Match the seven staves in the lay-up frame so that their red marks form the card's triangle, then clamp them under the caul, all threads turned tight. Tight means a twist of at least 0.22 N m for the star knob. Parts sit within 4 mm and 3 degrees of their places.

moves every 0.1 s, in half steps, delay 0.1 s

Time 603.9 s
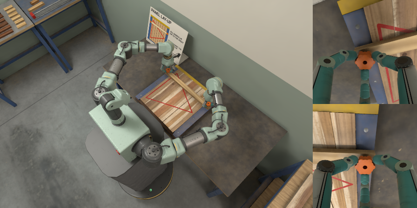C561 R566807413500600500522500403032t500477647i521513646m479512646e560749342 L499806489500600501581500442032t500523647i521488647m479488647e430736477

R498498496500510500500t500505498i494496498m505497498 L497498497500510500500t500490495i490506494m511506494
R500498497500510500500t500516493i482490491m517490491 L497498497500510500500t500482491i481512488m520511488
R500496497500516500500t500521491i476487487m522487487 L498498499500516500500t500479490i479512486m522512486
R500496497500550500500i476487486 L498496499500552500500t500478489i476514485m524514485
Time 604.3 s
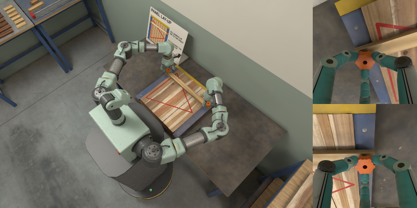C561 R566807413500600500516500401027t500479646i520511646m482511646e560748342 L499807489500600500578500437027t500522646i519490646m482489646e430737477

R498496496500590500500t500518491i478487487m520487488 L497496497501594498500t500482492i481511489m519512489
R498496496500624500500t500517492i479488488m519488489 L497496497501628498500i480511489
R498496496500640500500e502468507 L497496497501646498500
R497496497500646500500 L497496497500652500500m520513488
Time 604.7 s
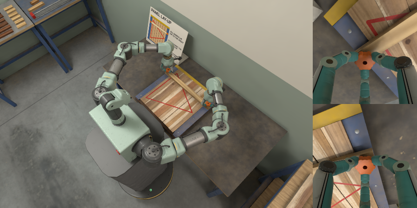C561 R566807413500600500480500402027t500480646i519511646m482511646e560746342 L499807489501600500549500413026t500521646i519490646m482489646e429739477

R497496497500646500500t500516492i480488489m518488489 L497496497500652500500t500480491i479512487m521513487
R497496497500648500500t500517492i479488488m519488489 L498496496500652500500t500478490i476514485m524515485
R497496497500648500500t500519491i476486486m522486487 L498496496500652500500t500476488i473515482m526517482
R497496497500648500500t500522488i474485483m524485484 L498496496500654500500t500476487i472516481m527518481
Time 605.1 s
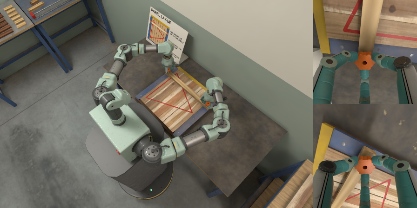C561 R566807413500600500417500445027t500479646i519511646m482511646e561741342 L499807489501600500470500405026t500521646i519489646m482489646e429743477

R497496497500646500500t500523488i473484482m525484483 L497496497500654500500t500477488i473516482m526518482
R497496497500646500500 L497496497501654498500t500478489i474516483m525517483
R497496497500648500500e494468516 L497496497501654498500
R497496497500648500500 L498496496500654500500t500479489i475516484
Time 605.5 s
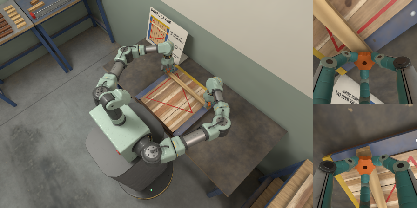C561 R566807413500600500405500530026t500480646i519511646m482511646e561735343 L499807490500600499406500467026t500520646i518489646m482489646e429748476

R497496497500648500500 L498496496500654500500
R497496497500648500500 L498496496500654500500
R497496497500648500500 L498496496500652500500i476516484m524517484
R498496499500646500500 L497496497500652500500
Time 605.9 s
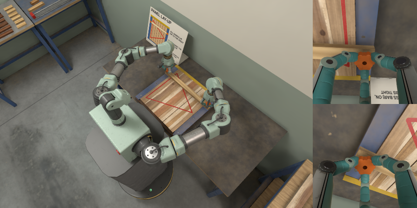C561 R566807413500600499455501589026t500480646i519511646m482511646e560730345 L499807490500600499412500547026t500520646i518489646m481489646e430751475

R498496499500646500500e489470519 L497496497500652500500
R498496499501646498500 L497496497500654500500
R498496499501648498500 L497496497500654500500
R498496499501648498500 L497496497500654500500e517532486
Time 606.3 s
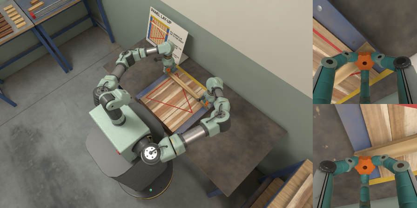C561 R566807413499600499522501598026t500480646i519511646m482511646e559726346 L499807490500600499464500593026t500520646i518489646m481489646e430754474

R500496497500648500500 L497496497500654500500
R500496497500648500500e490484515 L497496497500654500500
R500496497500648500500e495498509 L497496497500652500500
R500496497500648500500e499506502 L497496497500652500500
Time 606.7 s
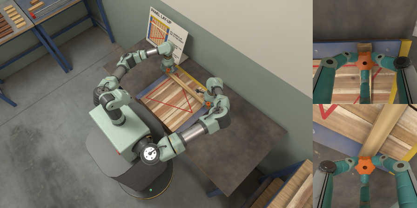C561 R566807413499600499590501544026t500480646i519511646m482511646e558720348 L499807489499600500554501584026t500521646i517489646m481490646e432760472

R500496497500646500500e499506502 L497496497500652500500m526516483
R500496497500646500500e498504506 L497496497501654498500
R498496496501648498500e496496507 L497496497501654498500
R497496497500648497500 L497496497501654498500
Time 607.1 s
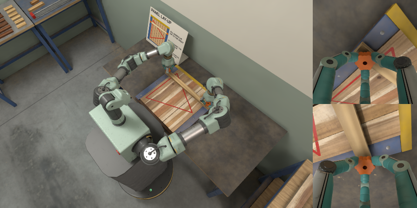C561 R566807413499600500597501477026t500480646i519511646m482511646e558720348 L499807489500600500596500528026t500521646i518489646m481490646e433763471

R497496497498640499500 L497496497502646501500
R498496496500604500500 L497496497502608501500
Rt500521490i475485485m523484486 Lt500480490i479515486m523515485
Rt500516492i480488489m517487490 Lt500479489i478516485m525516484
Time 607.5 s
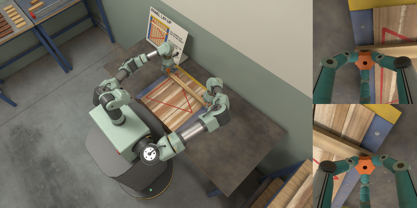C561 R566807413499600500556500417026t500480646i519511646m482511646e556717350 L499807489500600500588500453026t500521646i518490646m481490646e434767469

L497496497500508500500t500477489i476516484m526516483
Lt500477488
Rt500517492 Li475516483m526517482
hold
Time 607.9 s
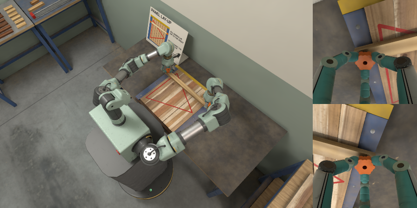C561 R566807413499600501546501411027t500479646i519511646m481510646e556716350 L499807489500600500582500443026t500521646i518490646m481490646e434768468

Rt500514494i485491492m514491492 Lt500482492i481512489m520513488
R497496497500498500500t500505498i495497498m505497498 L497496497500496500500t500494498i493504497m507505497
R497496497500494500500t500499500i501500500m499500500 L497496497500494500500t500501500i501500500m499500500
R498496499500492500500t500498500i502501500m498501500 L497496497500492500500t500502500i502499500m498499500
R498496499500490500500t500497500i502501500m497501500 L500496497502490501500t500503500i502498500m497498500
R498496499500490500500t500496500i503502500m497502500 L500496497502490501500t500503500i503498500m497498500
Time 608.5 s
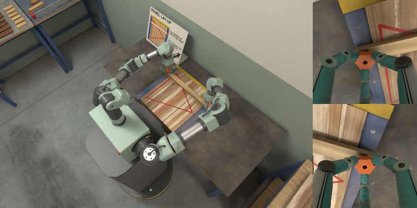C561 R566807413499600501549501413031t500477647i521512646m479511646e556716350 L499807490500600500584500446031t500524647i521489646m480489646e434767469

R497496497500484500500t500488500i509505500m490506500 L500496497500484500500t500511499i510493500m491494500
R498498496500448500500t500490500m492505500 L498496496501448498500i509494500
R498498496500406500500 L498496496501406498500t500507500
R498500496500372500500m497502500 L498496496500370500500e502482507
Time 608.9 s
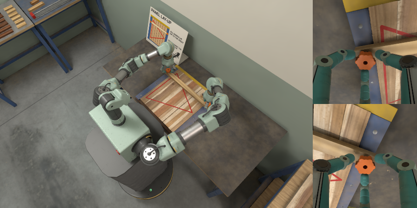C561 R566807413499600500557501418048t500467647i527516646m472515646e557717349 L499807490500600500589500454047t500533646i527485646m473484646e434767469

R500498497500356500500 L500496497500354500500
R500498497500350500500 L500496497500348500500m499500500
R500498497501346498500 L500496497500348500500
R500498497500346500500 L497496497500346500500
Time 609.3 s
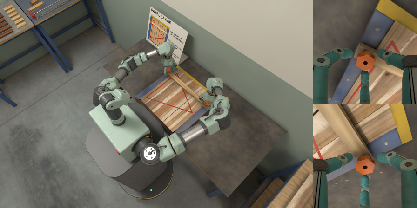C561 R566807413499600500599501486053t500465647i530517646m470517646e559725346 L499807489499600500594501534053t500535647i530483646m470483646e433762471

R500498497500346500500 L497496497500346500500
R500496497500346500500 L497496497500346500500
R498498496500348500500 L500496497500346500500
R500498497500348500500 L498496499500346500500
